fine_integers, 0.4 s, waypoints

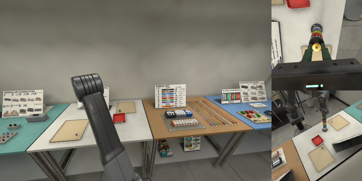R 611 279 1060, 0 0 -100, -100 -5 0, 25. Camera -76 -9 1528, 89 -11 -44, -12 -99 0
61127,27854,106020,-22766,21606,-23,2475

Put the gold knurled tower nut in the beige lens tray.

61065,27731,108916,-22767,21655,-44,13
